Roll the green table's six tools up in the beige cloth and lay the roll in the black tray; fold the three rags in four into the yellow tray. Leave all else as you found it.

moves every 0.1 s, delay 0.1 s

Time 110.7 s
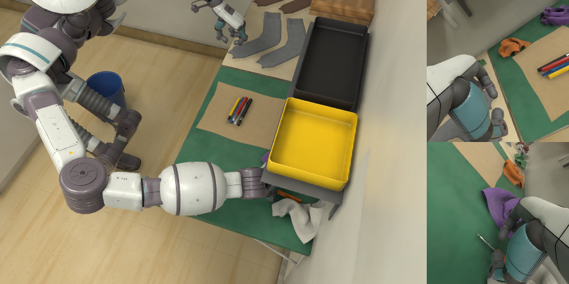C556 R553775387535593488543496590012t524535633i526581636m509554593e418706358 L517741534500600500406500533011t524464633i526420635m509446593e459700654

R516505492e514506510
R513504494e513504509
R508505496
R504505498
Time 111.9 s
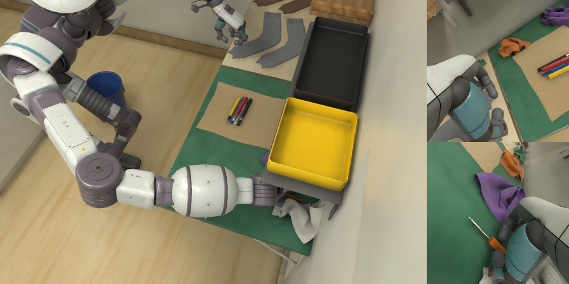C556 R560779384535593487543496590007t524539633i527578635m509554593e423709362 L517741534500600500406500533011t524464633i526420635m509446593e458700654

Ri500495500
Ri500495500
R500502499t499502500i500495500
Rt500503500i501495500
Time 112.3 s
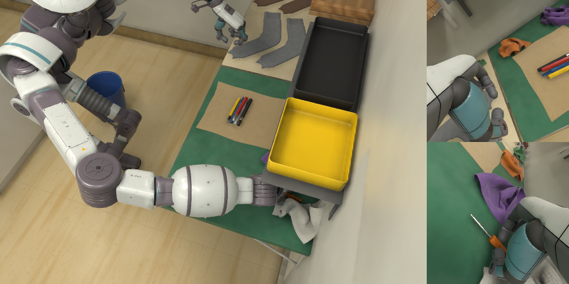C556 R560778384535593487543496590003t524541633i527573635m509554593e423709362 L517741534500600500406500533011t524464633i526420635m509446593e458700654

Rt500504500i501495500
R500502499t500501499i500498499
R500502499t501504498i501496498m500500497
Ri501495498m500499496
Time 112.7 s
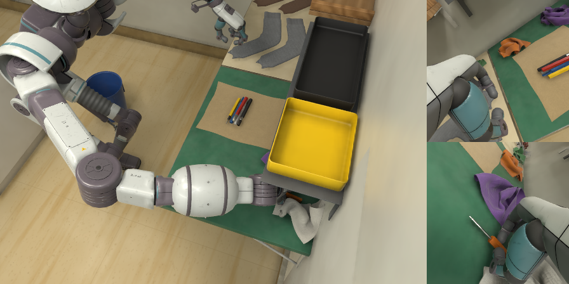C556 R560778384535593487543496590001t524542633i527572635m509554592e423709362 L517741534500600500406500533011t524464633i526420635m509446593e458700654

hold
Rm500500496
Rm500500496
Rm500500496
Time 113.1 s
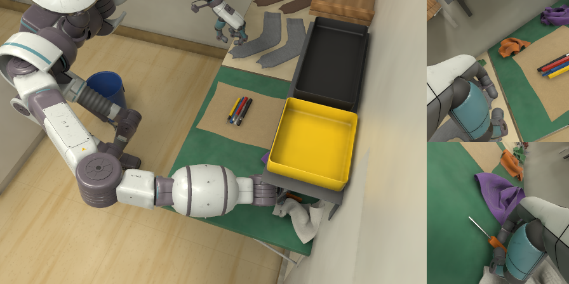C556 R560778384535593487543496590001t524542633i527571636m509554587e424709362 L517741534500600500406500533011t524464633i526420635m509446593e458700654

Rm500500496
hold
Rt500504498m500501497
R500501499
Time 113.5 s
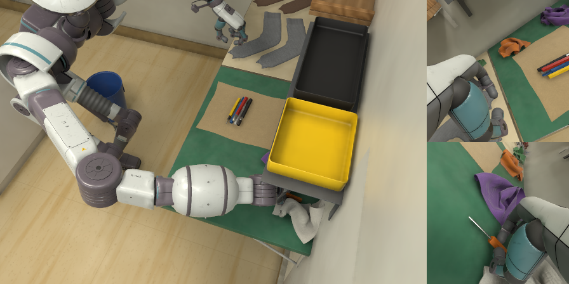C556 R560778384535593487543496590001t524542633i527571636m509554583e424709362 L517741534500600500406500533011t524464633i526420635m509446593e458700654

R500499499
R500496500
R500493500m500501499
R499492500t501503499i500497499m500500501
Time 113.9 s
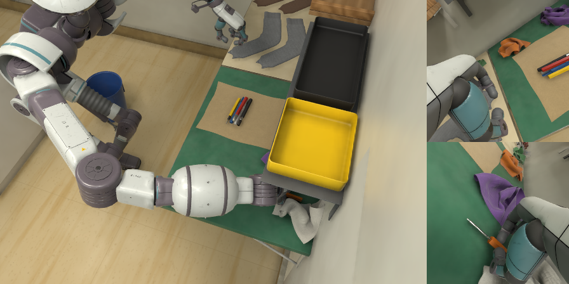C556 R560777383535593487543496590001t524542633i527571636m509555582e423708362 L517741534500600500406500533011t524464633i526420635m509446593e458700654

R496493502m500500502
R493494504m500500503
R487494506501500501500m500500502
R482495508501500502500
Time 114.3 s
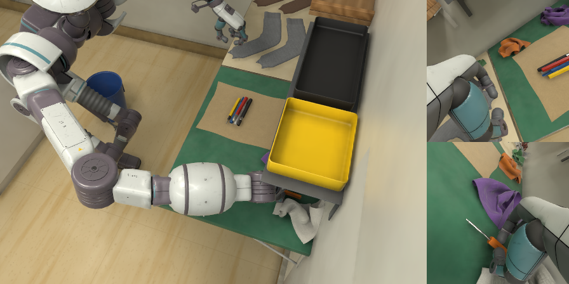C556 R557774385535593488543496590001t524542633i527571636m509555584e420706359 L517741534500600500406500533011t524464633i526420635m509446593e458700654

R478495510501500502500e484489489
R477495511501500502500
R477496511501500502500
R480497509501500502500
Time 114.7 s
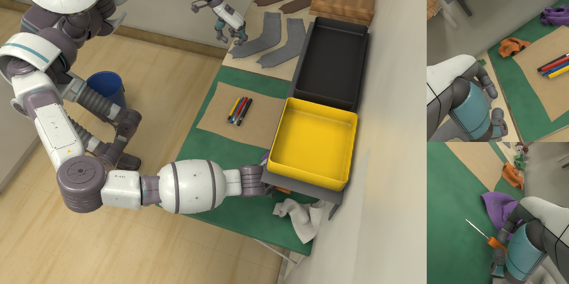C556 R548772389532594488543496590001t524542633i527571636m509555584e413702355 L517741534500600500406500533011t524464633i526420635m509446593e458700654

R484498507
R490499505501500501500
R495499502
hold
